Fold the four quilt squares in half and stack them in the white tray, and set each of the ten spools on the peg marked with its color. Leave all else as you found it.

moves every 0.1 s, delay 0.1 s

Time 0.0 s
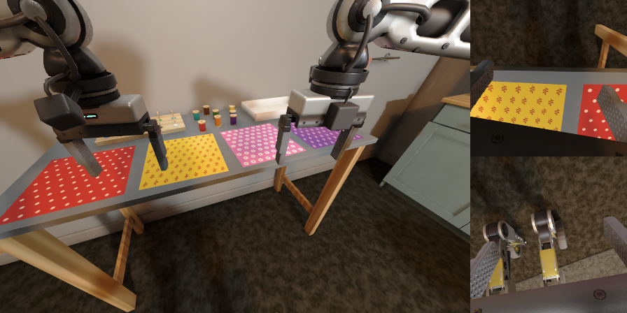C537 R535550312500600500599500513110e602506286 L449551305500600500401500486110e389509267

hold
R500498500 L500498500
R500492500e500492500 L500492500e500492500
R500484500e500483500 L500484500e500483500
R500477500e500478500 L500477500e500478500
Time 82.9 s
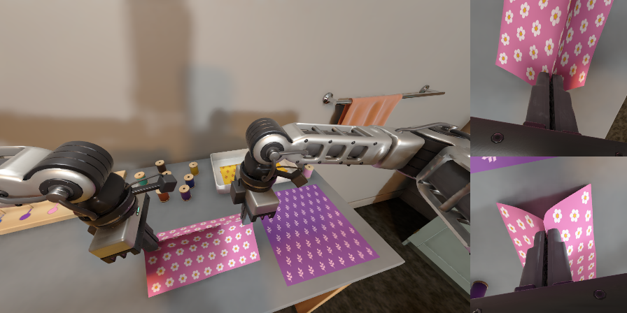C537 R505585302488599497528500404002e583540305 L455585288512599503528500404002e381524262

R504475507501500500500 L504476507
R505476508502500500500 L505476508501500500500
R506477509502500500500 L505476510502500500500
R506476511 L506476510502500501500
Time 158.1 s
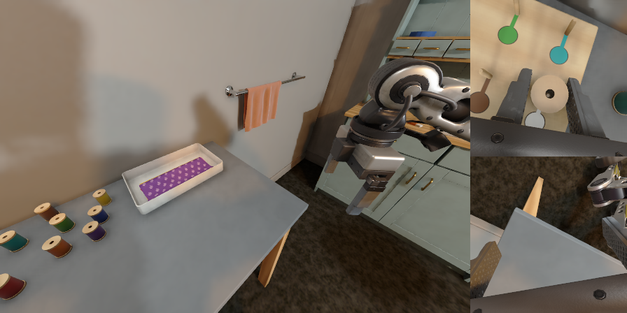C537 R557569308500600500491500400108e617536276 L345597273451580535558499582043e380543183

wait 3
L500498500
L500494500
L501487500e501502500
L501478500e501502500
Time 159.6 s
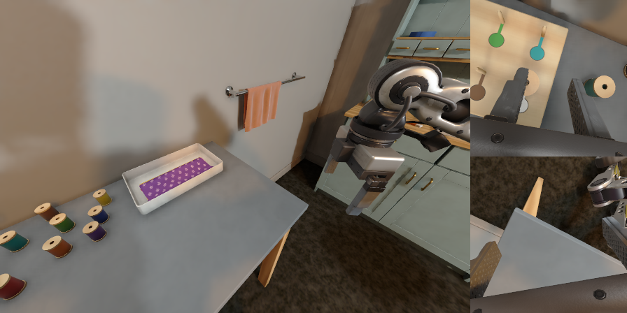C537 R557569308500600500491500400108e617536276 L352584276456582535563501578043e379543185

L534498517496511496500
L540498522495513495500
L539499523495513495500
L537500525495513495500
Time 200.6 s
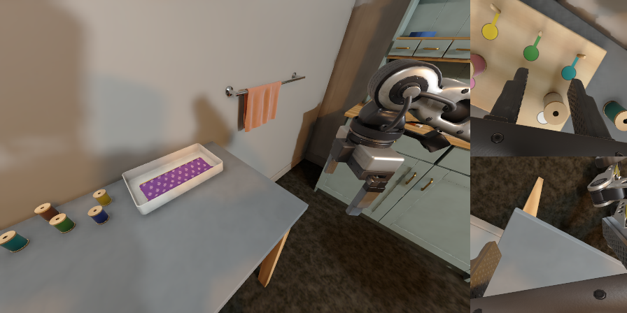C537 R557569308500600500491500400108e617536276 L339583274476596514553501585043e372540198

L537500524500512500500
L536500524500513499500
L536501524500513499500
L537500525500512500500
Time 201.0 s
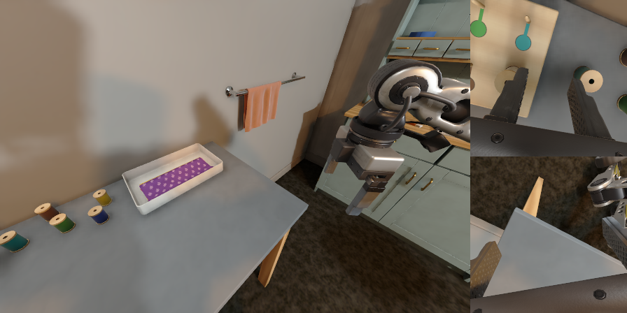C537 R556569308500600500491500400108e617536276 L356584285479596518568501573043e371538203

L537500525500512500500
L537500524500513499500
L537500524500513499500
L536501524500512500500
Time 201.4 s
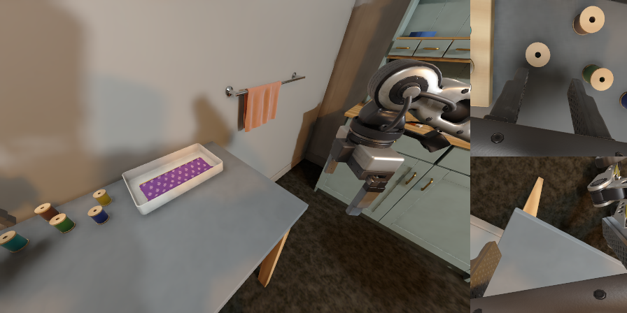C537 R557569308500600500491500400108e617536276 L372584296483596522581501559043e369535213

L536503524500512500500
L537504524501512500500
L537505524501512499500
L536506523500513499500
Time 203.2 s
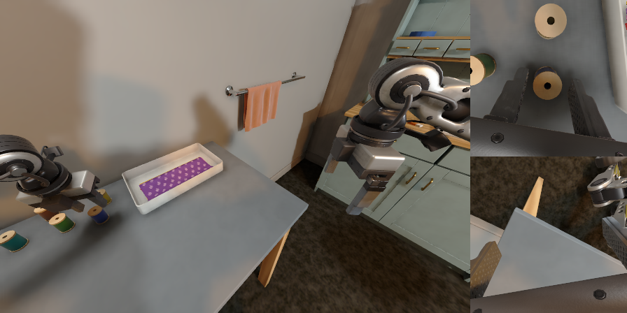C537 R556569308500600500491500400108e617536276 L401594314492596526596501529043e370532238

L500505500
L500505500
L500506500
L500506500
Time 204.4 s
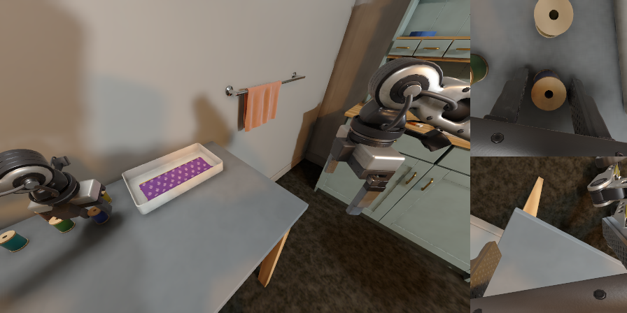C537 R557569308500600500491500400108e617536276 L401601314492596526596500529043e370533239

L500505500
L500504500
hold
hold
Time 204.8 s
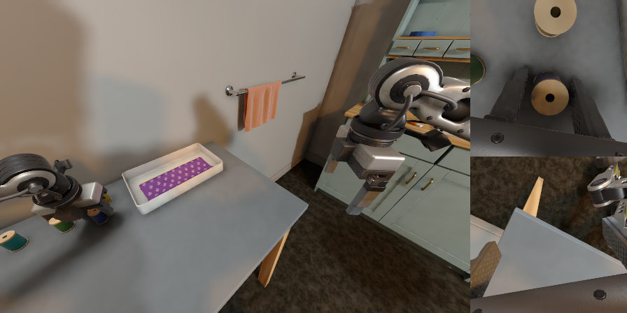C537 R557569308500600500491500400108e617536276 L401603314492596526596500529043e370534239

L501500500501500500496
hold
L500500500500500500496
hold
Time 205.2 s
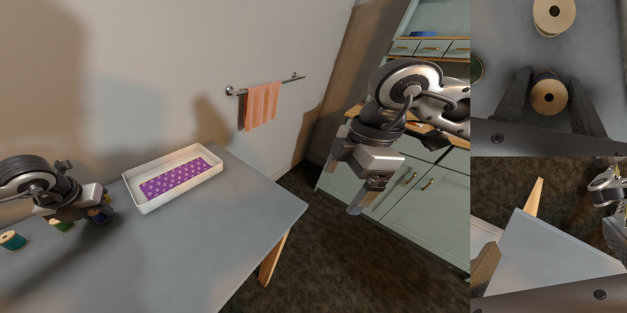C537 R557569308500600500491500400108e617536276 L401603314492596527596500529035e370534239

L500500500500500500496
hold
L500500500500500500496
hold
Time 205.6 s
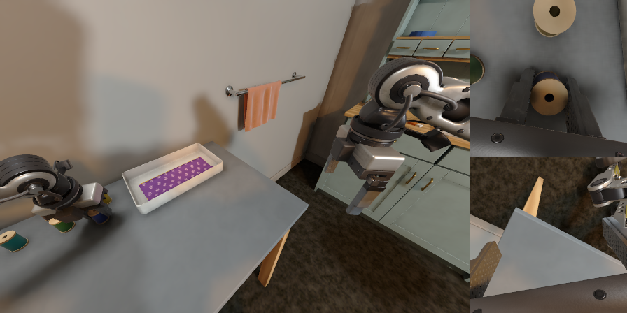C537 R557569308500600500491500400108e617536276 L401603314492596527596500529031e370534239

L500500500500500500496
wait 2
L500496500
L500490500
L500480500
L499472500
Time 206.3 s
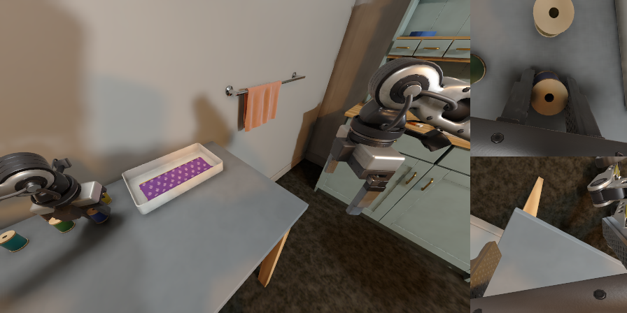C537 R557569308500600500491500400108e617536276 L401600314492596527596500529031e370533238

L498466498
L495466495500499500500
L486475487500495500500
L476485479499491500500
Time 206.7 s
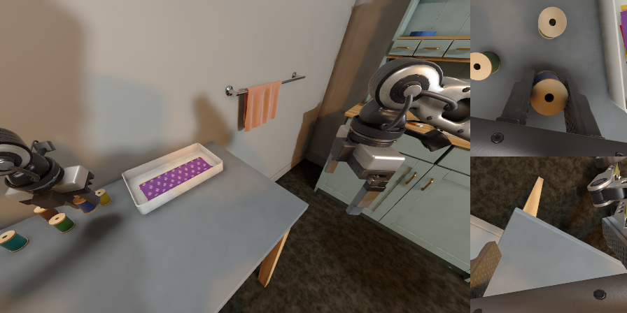C537 R556569308500600500491500400108e617536276 L399586313492596527595499531031e369531233

L470491474499489500500
L469493473500488500500
L468494472500488500500
L468494472500489501500
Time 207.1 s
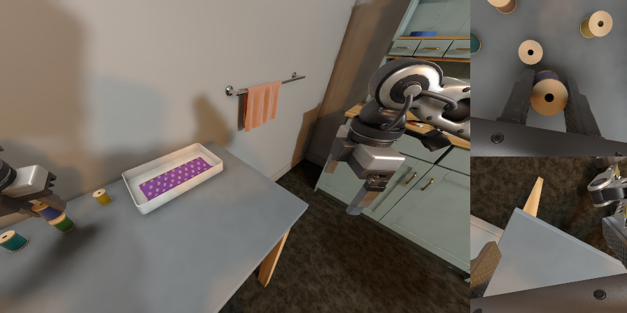C537 R556569308500600500491500400108e617536276 L385581300487596525587499549031e368534218

L469496472500489501500
L468499472500488500500
L468500472499488500500
L468500472499489500500e507509474
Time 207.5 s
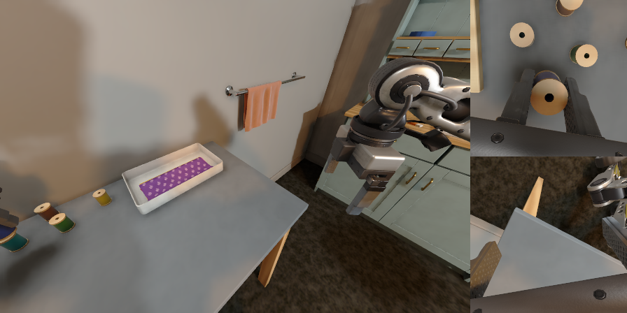C537 R556569308500600500491500400108e617536276 L372580289483596522579499561031e370537205

L469500472500489500500e508511475
L468500471500488500500e509511475
L468500471500488500500
L469500472500489500500
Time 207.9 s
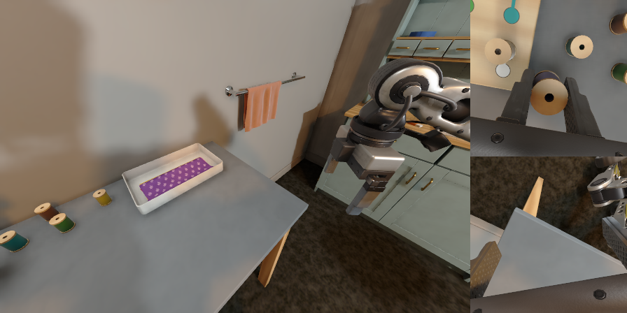C537 R557570308500600500491500400108e617536275 L357581275480596519565499576031e374542194

L468500471499489501500
L468500471499488501500
L469500472500488500500
L469500472500488500500e506505490
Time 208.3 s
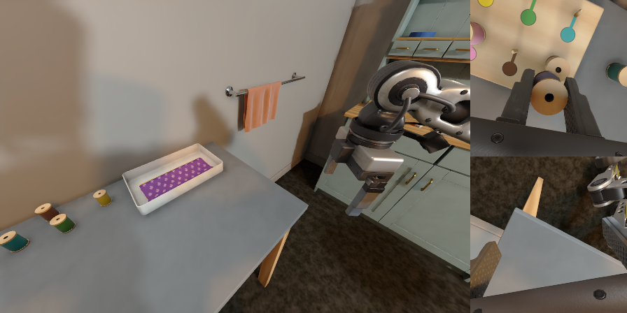C537 R557570308500600500491500400108e617536275 L344581264477596515553500585031e377544187

L468500472500489500500e505506492
L468500472500489501500
L469500471500488501500
L469500471500488500500
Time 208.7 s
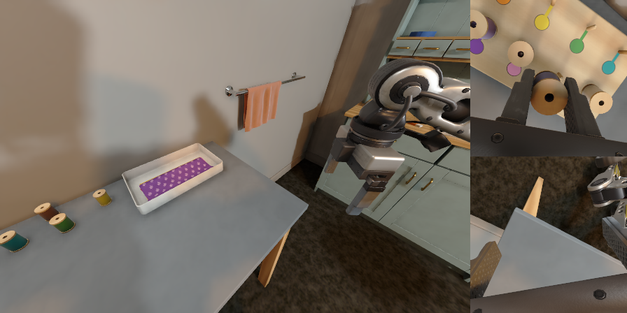C537 R557569308500600500491500400108e617536276 L330581251474596511537499593031e379544184

L469500471500489500500e501502499
L469500472499489501500
L469501472499488501500
L469501472500488500500
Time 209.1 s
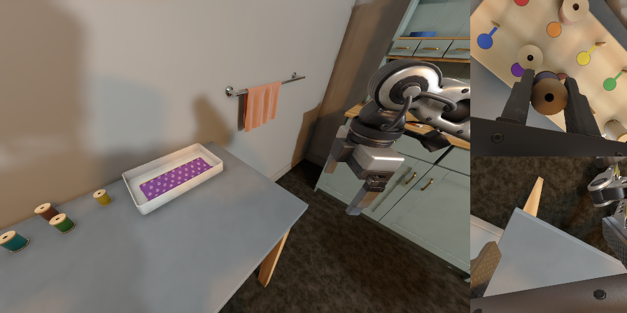C537 R556569308500600500491500400108e617536276 L317581238473596506520500598031e379544184

L469501472500489500500
L471503474500489501500e496499507
L480511482500492501500e498504505
L489518490e499504502
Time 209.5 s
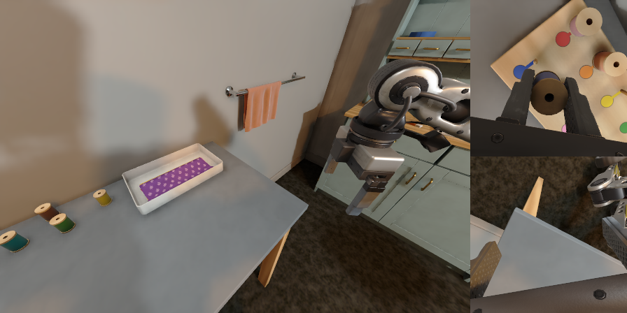C537 R557569308500600500491500400108e617536275 L303584226473596502503499600031e378544187

L495516496500499500500
L499511499
L500506500
hold
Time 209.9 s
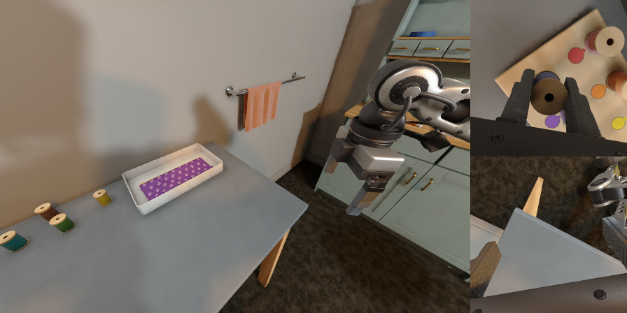C537 R557569308500600500491500400108e617536276 L302589225472596501502499600031e378545187

hold
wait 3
L500502501
L500504501
L500505501
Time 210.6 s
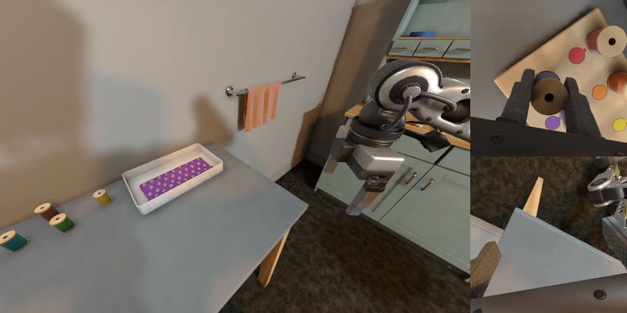C537 R556569308500600500491500400108e617536276 L302590225473596501502499600031e378545187

L500505500
L500505500
L500505500
L500505500
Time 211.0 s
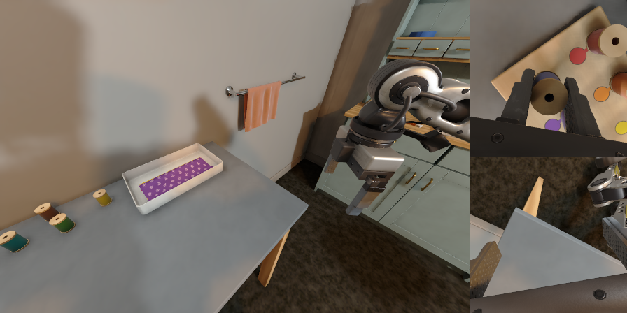C537 R556569308500600500491500400108e617536276 L302592225473596501502499600031e378545186

L500506500
L500506500
L500505500
L500505500
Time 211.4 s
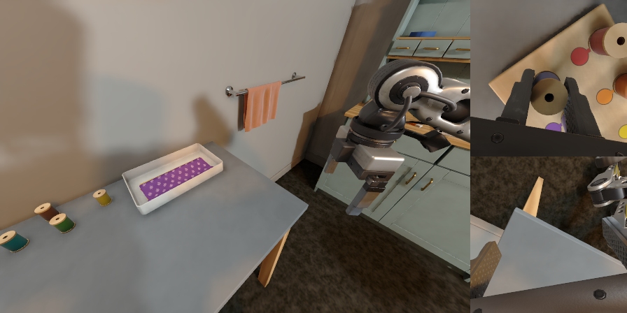C537 R557569308500600500491500400108e617536276 L302594225473596501502499600031e378545186

L500506500
L500506500
L500505500
L500505500
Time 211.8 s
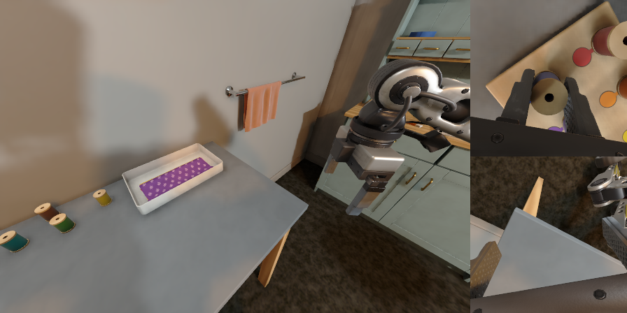C537 R557569308500600500491500400108e617536276 L302597225473596501502499600031e378545186

L500504500
hold
hold
L500500500500500500513
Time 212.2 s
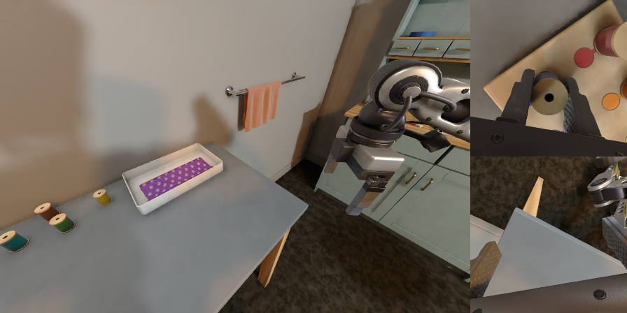C537 R557569308500600500491500400108e617536276 L302598225473596501502499600031e378546186

hold
hold
hold
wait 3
L500497500
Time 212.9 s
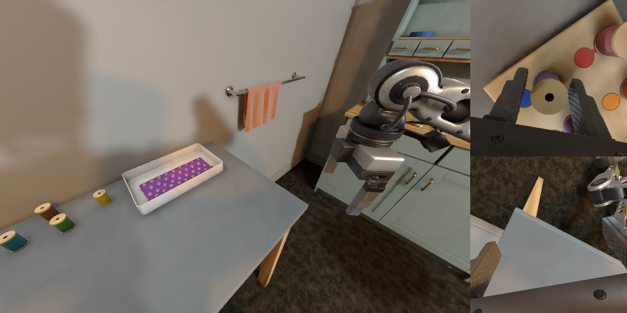C537 R557569308500600500491500400108e617536276 L302598225473596501502499600044e378546186

L501492500
L501483500
L500474500e499497501
L506473507499502501500e500499500
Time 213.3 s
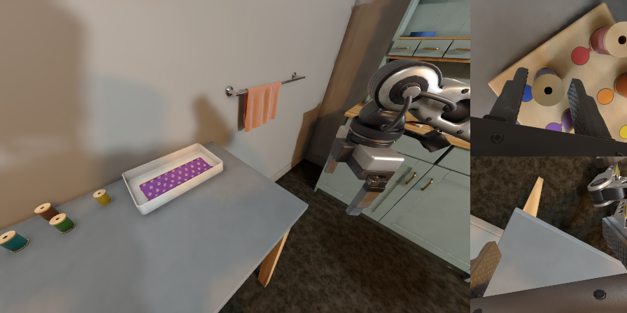C537 R557569308500600500491500400108e617536276 L302591225472596501502499600044e378544186

L514479516499505501500
L512488514500505500500
L505496506
L501500501500501500500
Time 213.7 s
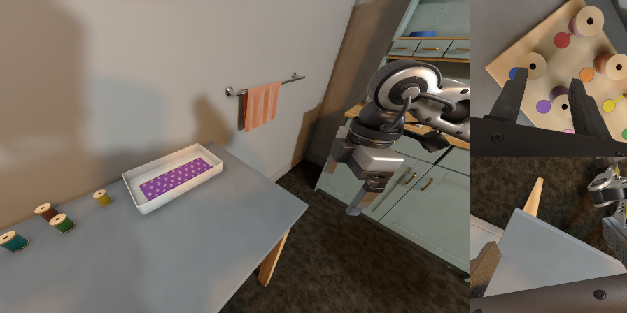C537 R556569308500600500491500400108e617536276 L306585230472596503508500600044e378544186

hold
hold
L508500510500503500500
L520499525500508501500
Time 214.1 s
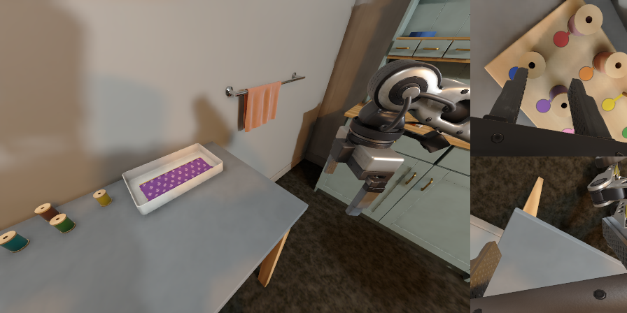C537 R557569308500600500491500400108e617536276 L309585233471596504511500599044e379544185

L528498533499511501500
L529498534500512501500e500501500
L529499534500512501500e499502502
L529499534500512500500e498502504
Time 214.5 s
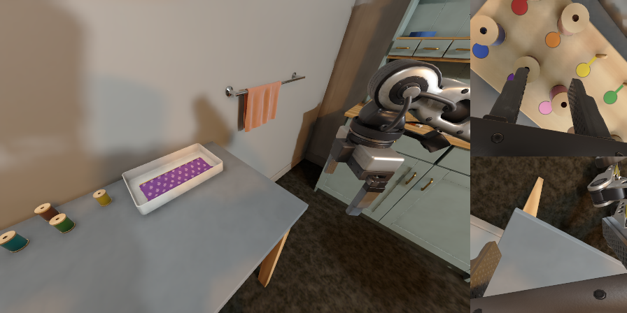C537 R557569308500600500491500400108e617536276 L320584246470595507527501596044e379544185

L529499535500512500500e496500507
L529500534501512500500e495498509
L529501534501512500500e495497509
L529500534501511501500e494496511
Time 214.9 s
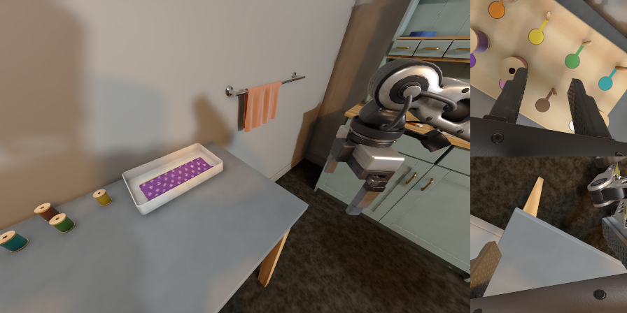C537 R556569308500600500491500400108e617536276 L335584263472595514546501589044e377544189

L529500534500511501500e493496513
L529501534500512500500e492495517
L529501534501512500500e492495519
L530500534501512500500
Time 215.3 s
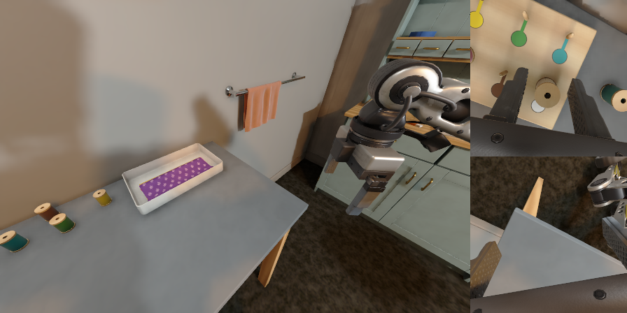C537 R557569308500600500491500400108e617536276 L348584278474594519561501579044e373541196

L530500534501512501500
L529500533501511501500
L529500534501511500500
L529500534501512500500
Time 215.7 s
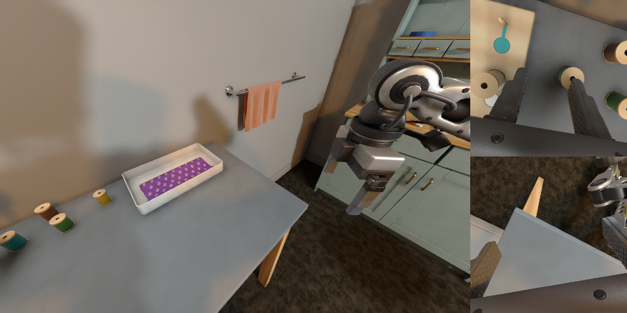C537 R557569308500600500491500400108e617536276 L359584291476594524572501569044e370538206

L530500534501512500500
L530500533501512500500
L530501534501512501500
L529502534501511501500
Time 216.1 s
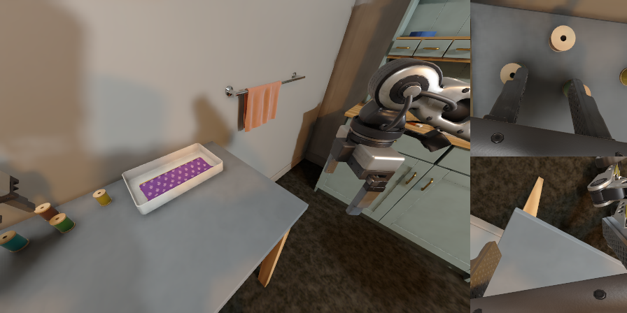C537 R557569308500600500491500400108e617536276 L374584308480593530585501553044e368534220

L529503533501511500500
L529505533501512500500e503492532
L529506533501512500500e505490534
L529506533501511500500
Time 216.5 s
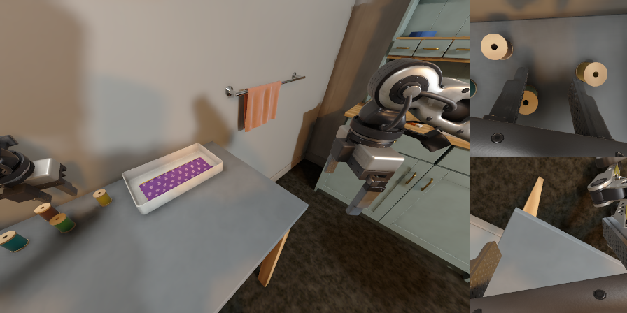C537 R556569308500600500491500400108e617536276 L387587323486593533593501537044e369531235

L524510527501509500500
L517514519501507500500
L509514510501504500500
L503512504
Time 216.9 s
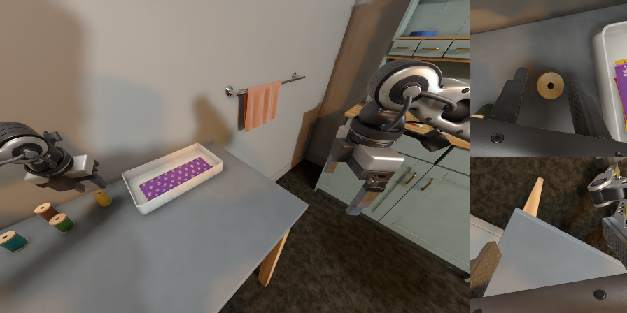C537 R556569308500600500491500400108e617536276 L393592330489593535596501529044e372530245

L501508500
hold
hold
hold
L500501500
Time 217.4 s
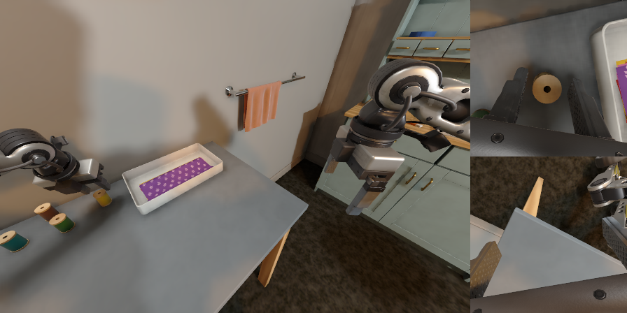C537 R557569308500600500491500400108e617536276 L393594330489593536596500529044e372531245

L500502500
L500504500
L500506500
L500506500
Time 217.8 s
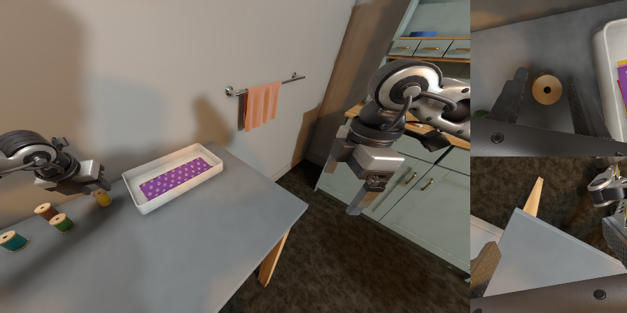C537 R557569308500600500491500400108e617536276 L393596330489593535596501529044e372531245

L500505500
L500505500
L500506500
L500506500
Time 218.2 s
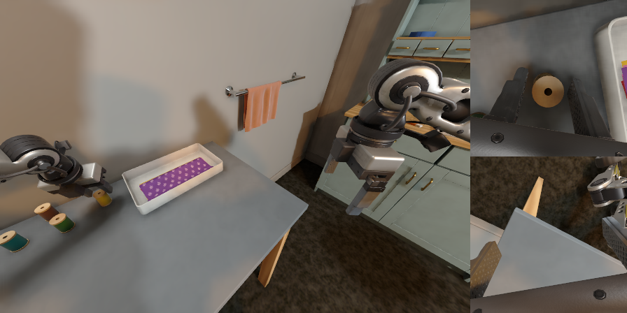C537 R557569308500600500491500400108e617536276 L393598330489593536596500529044e372532246

L500506499
L500505499
L500505500
L501505500
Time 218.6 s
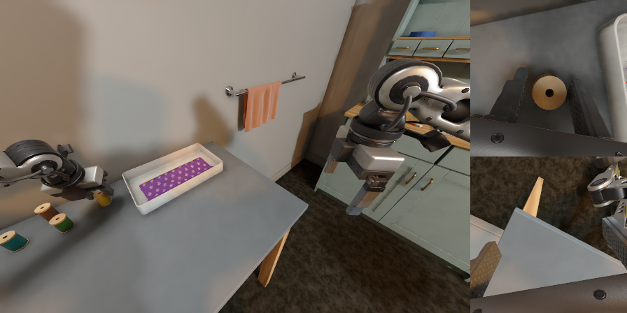C537 R557569308500600500491500400108e617536276 L393601330489593536596501529044e372533246

L501506500
L500506500
L500505500
L500503500
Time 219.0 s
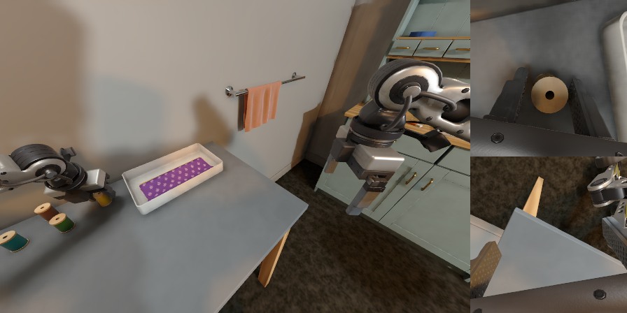C537 R557569308500600500491500400108e617536276 L394603330489593535596500529044e372534246

hold
hold
L500500500500501500496
hold
L500500500500500500496
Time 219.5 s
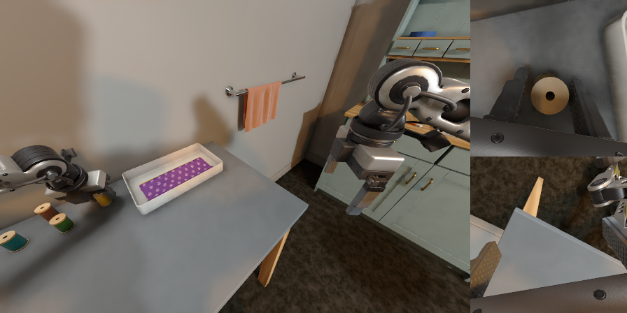C537 R557569308500600500491500400108e617536276 L394603330489593536596501528040e372534246

hold
L500500500500500500496
hold
L500500500500500500496
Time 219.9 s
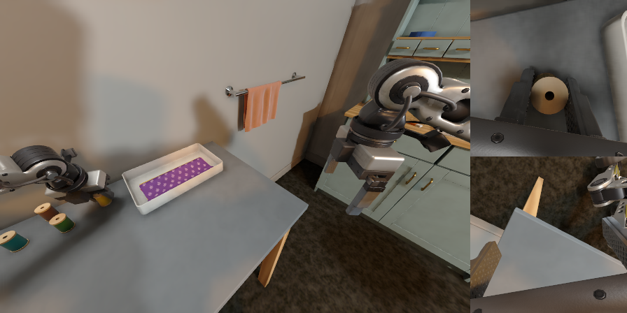C537 R556569308500600500491500400108e617536276 L394603330489593536596501528032e372534246

hold
hold
hold
L500495500
L500489500
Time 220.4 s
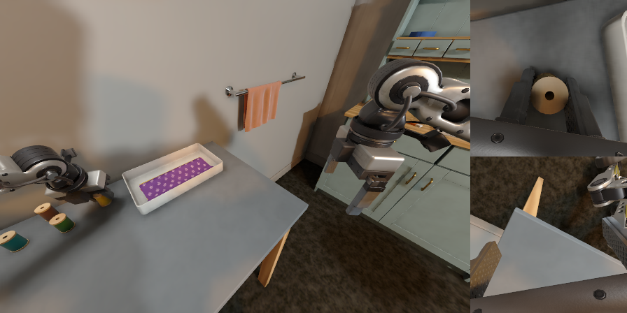C537 R557569308500600500491500400108e617536276 L394602330489593536596501528031e372533246

L500480500
L500472500
L498467498500499500500
L494466495500498500500
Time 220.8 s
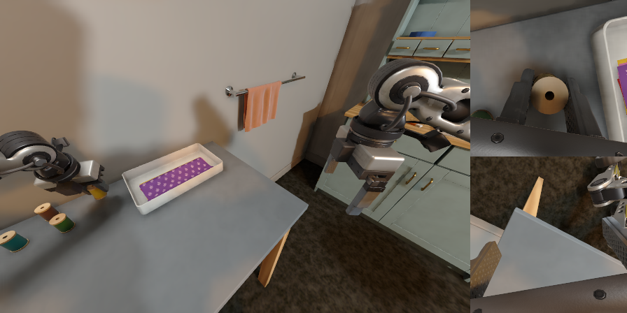C537 R556569308500600500491500400108e617536276 L393591330489593536596500529031e372531244

L484475487500493500500
L474485480500488500500
L468491476500485500500
L466493474500484500500
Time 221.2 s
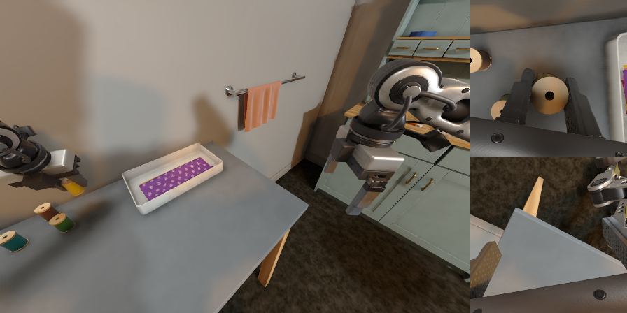C537 R557569308500600500491500400108e617536276 L383583322483593534590500544031e369531235

L466494473500485500500
L466495473499485500500
L466497473499484500500
L466499473500484500500
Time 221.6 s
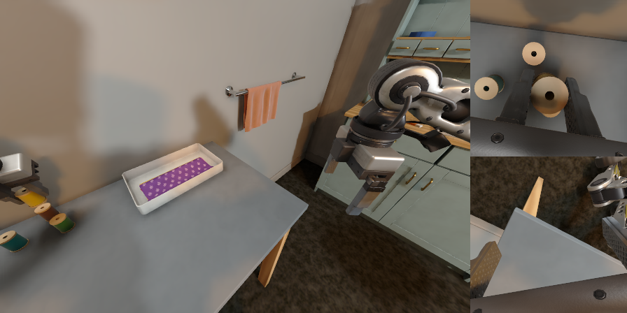C537 R556569308500600500491500400108e617536276 L368581310476593529577500564031e368533223

L466500472500485500500
L466500472500485500500
L466501473500485500500
L466501473500485500500
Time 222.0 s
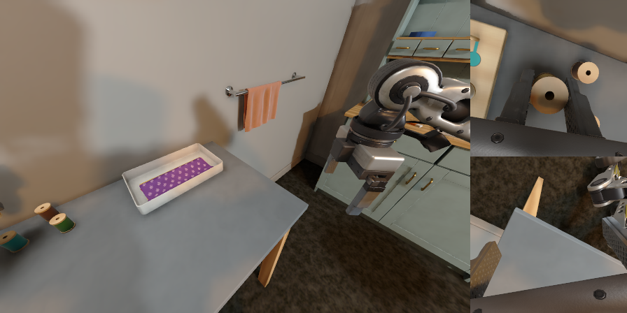C537 R557569308500600500491500400108e617536276 L351581296470593522558499581031e369535213

L466500473499484500500
L466500473499484500500
L467500473500485501500
L467500472500485501500
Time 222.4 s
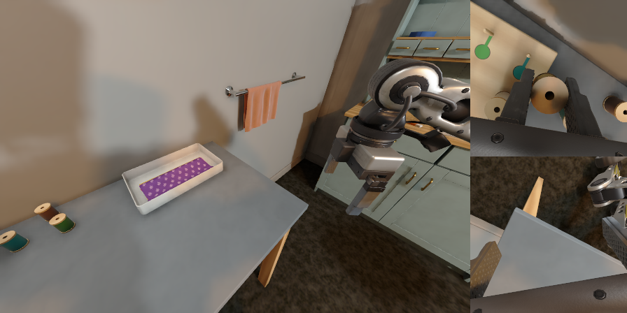C537 R557569308500600500491500400108e617536276 L336581284465593514537500593031e370536207

L467500472500485500500
L466501472500485500500
L466501473500485500500
L467501473500484500500
